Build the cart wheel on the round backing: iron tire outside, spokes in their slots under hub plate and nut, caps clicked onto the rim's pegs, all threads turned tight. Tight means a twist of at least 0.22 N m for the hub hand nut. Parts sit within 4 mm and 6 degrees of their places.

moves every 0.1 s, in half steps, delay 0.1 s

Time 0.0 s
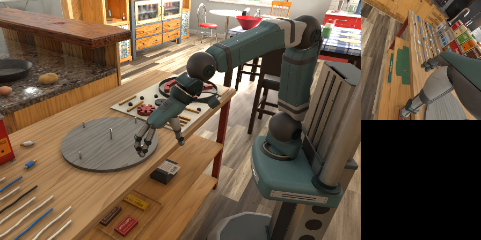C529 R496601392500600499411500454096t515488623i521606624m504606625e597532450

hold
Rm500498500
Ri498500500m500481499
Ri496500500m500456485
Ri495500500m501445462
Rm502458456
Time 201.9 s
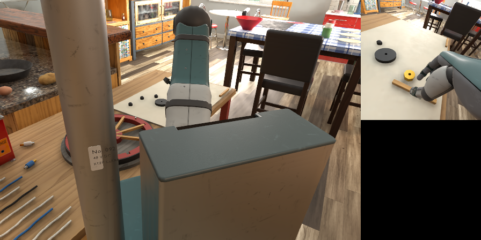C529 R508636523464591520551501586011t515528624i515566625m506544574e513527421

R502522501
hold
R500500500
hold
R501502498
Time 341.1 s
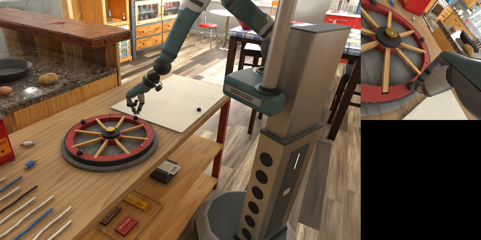C529 R460633502500600500400500499000t515539624i517549625m506544571e533505507

Rt501510497i502490497m500500499
R502498501i501494498
R502498501t501511497i500493497
R501498503t501511497i501491497m500500497
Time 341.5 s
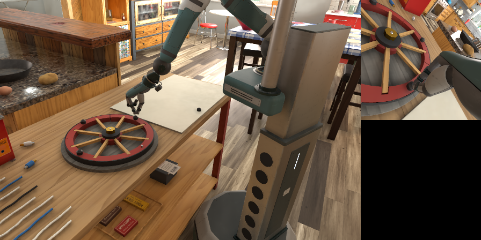C529 R460633502500600500400500499000t515540624i517550625m506544570e533504507

Rt501504499i501497499
Ri501498499m500500497
R500500500t500503499m500500499
hold
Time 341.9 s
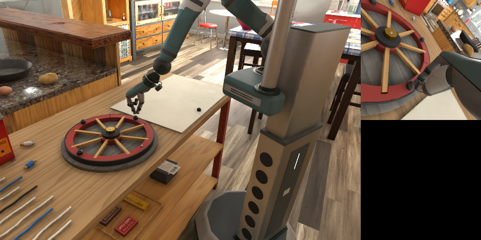C529 R460633503500600500400500499000t515540624i517551625m506544567e534504508

R500498500m500500501
R500488500e500488500
R500474500e498474499
R500462500e498462499
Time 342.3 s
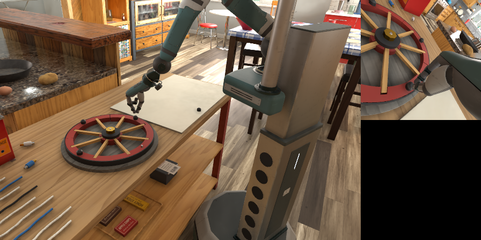C529 R460631503500600500400500499000t515540624i517551625m506544568e534503507

R500452500e502454501
R500446500e504450500
R502448501e504450500
R502456501i500497499e502456501
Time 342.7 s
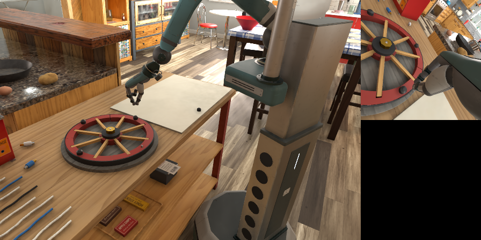C529 R460620502500600500400500499000t515540624i517551625m506544568e534494507

R500458500e500458500
R500458500t500502498e500458500
R500458500e500458500
R500460500e497460501
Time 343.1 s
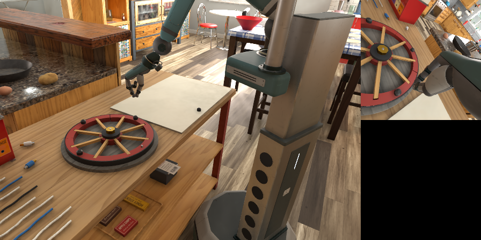C529 R460611502500600500400500499000t515540624i517551625m506544568e535484507

R500460500e498458499
R500458500e500456500
R502458501e500458500
R502456501t501503500e500458500
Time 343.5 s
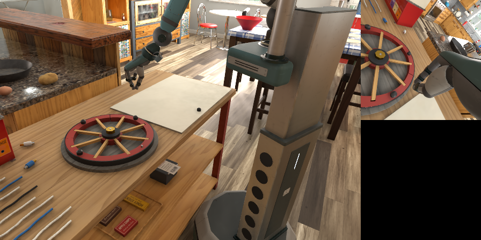C529 R460602502500600500400500499000t514539623i517551625m506544568e534475507

R500458500e500458500
R500466500e496464500
R500478500e493474501
hold
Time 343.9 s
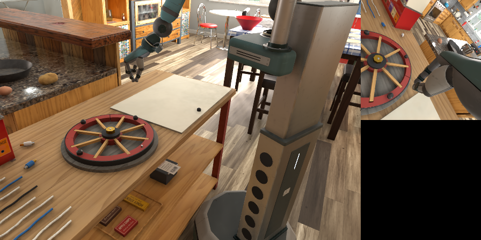C529 R460595502500600500400500499000t515539624i517551625m506544568e534467507

hold
hold
hold
R504500502
R516506509500502500500t500500499i501500500m500500501
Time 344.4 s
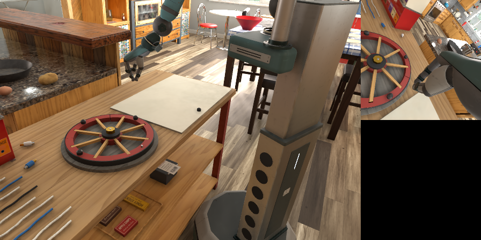C529 R460594502500600500400500499000t515539624i517551625m506544568e534465507

R531514519t500492500i499509501m500500503
R548522528500506500500t500484500i498518501m500500505
R565528535500508500500t500483500i498519500m500500505
R583536545500510500500t500489500
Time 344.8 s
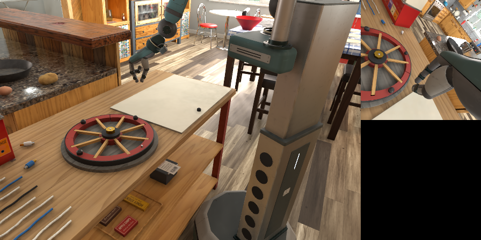C529 R466597506500600500400500501003t515533624i517559626m506544571e534465509

R594542553500512500500
R599546556500514500500
R599546556500516500500
R599544556500518500500
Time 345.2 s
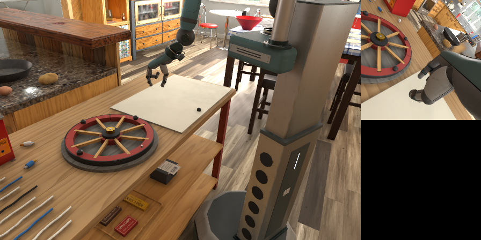C529 R485605516500600500400500510021t515522624i516572626m506544574e533467515

R600544559500520500500
R600546559501520498500t500501501
R600546559501522498500i499499500
R598546558500526500500
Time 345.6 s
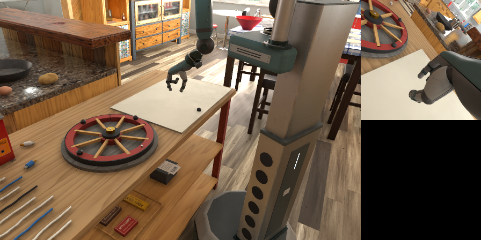C529 R506615527500600500403500524021t515522624i516572626m506544574e529474525

R598546558500528500500i500499500
R595548556500528500500
R585552548501526498500
R555558532501518498500
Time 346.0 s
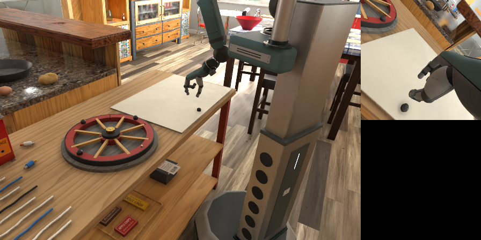C529 R526625538499600500409500542020t515523625i515571626m506544574e528489542

R527558517
R510548507502502501500
R503536504
R501520503
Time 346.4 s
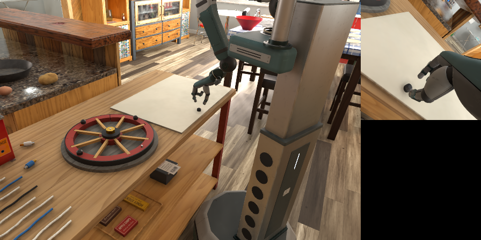C529 R534636542500600500413500550020t515523625i515571626m506544574e527504550

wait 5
R500500500
hold
hold
R500512500
